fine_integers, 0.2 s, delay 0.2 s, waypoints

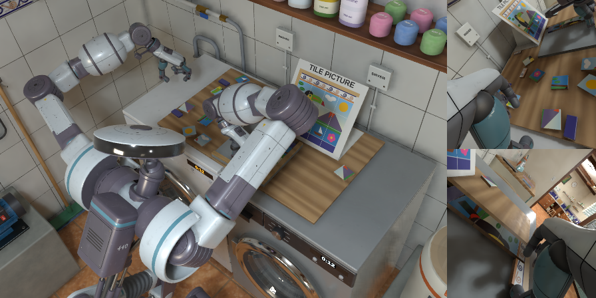R 549 -32 45, -21 -19 -96, 0 -98 20, 37, tips 22 19 142, 23 97 143, 9 54 92. L 664 463 146, 1 1 -100, -65 76 0, 37, tips 23 -18 142, 23 -98 144, 8 -54 93. Base. Camera -248 -791 1314, 46 51 -73, 68 -73 -8
54939,-3212,4490,29263,-302,-3124,3667,2192,1866,14228,2279,9730,14339,866,5416,9176,66374,46285,14576,-10783,29423,79,3736,2259,-1807,14236,2275,-9759,14378,842,-5407,9325,0,0,0

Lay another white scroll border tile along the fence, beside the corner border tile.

54754,-4228,4412,29254,-297,-3125,3730,2189,1867,14227,2284,9725,14345,867,5416,9212,66365,46296,14496,-10784,29426,86,3672,2265,-1889,14223,2275,-9770,14378,845,-5399,9257,-7,40,6
